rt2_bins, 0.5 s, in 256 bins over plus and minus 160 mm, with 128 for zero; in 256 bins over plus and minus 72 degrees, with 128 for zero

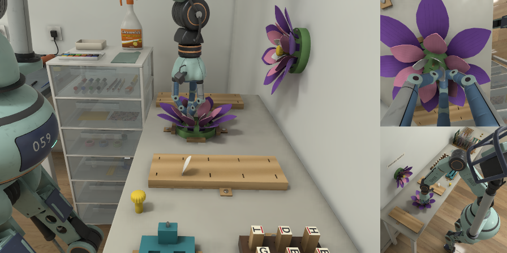R 390 194 59, 1 0 -100, -79 61 -1, 2, tips 0 -11 147, 7 4 147, -7 4 147. Base. Camera 481 -534 365, -10 89 -44, 99 13 3

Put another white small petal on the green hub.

0 128 128 128 128 128 128 226 128 124 128 134 131 128 123 131 128 128 128 128
